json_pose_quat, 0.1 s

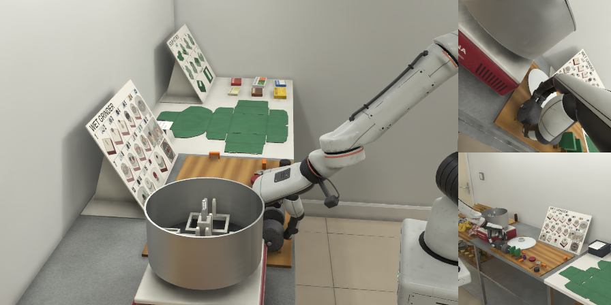R 493 124 839, 8 -24 -97, 99 16 5, 60, tips 22 26 177, 33 108 178, 9 107 178, -14 58 83, -30 58 75. Base. Camera 266 1207 1541, 27 -87 -41, -95 -30 1
{"arm": {"position": [0.493, 0.124, 0.839], "rotation": [0.109, 0.644, 0.755, -0.063], "gripper": 0.060, "thumb": [0.022, 0.026, 0.177], "index": [0.033, 0.108, 0.178], "middle": [0.009, 0.107, 0.178], "ring": [-0.014, 0.058, 0.083], "little": [-0.030, 0.058, 0.075]}, "base": [0.000, 0.000, 0.000]}

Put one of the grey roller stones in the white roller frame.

{"arm": {"position": [0.494, 0.126, 0.870], "rotation": [0.109, 0.644, 0.754, -0.062], "gripper": 0.045, "thumb": [0.025, 0.061, 0.168], "index": [0.032, 0.089, 0.175], "middle": [0.008, 0.089, 0.173], "ring": [-0.015, 0.058, 0.081], "little": [-0.030, 0.059, 0.073]}}
